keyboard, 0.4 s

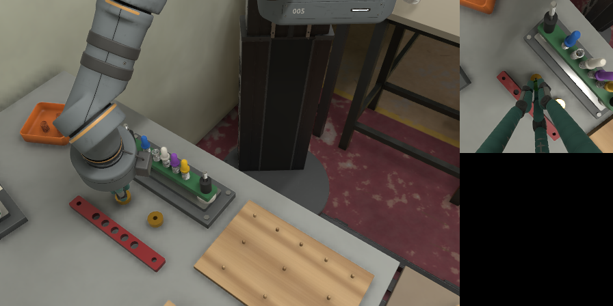R -218 684 471, -10 96 27, 60 -16 79, 11. Base. Camera 737, 0 77 64, 100 0 0

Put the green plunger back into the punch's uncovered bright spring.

> d1 r14 s5 x8
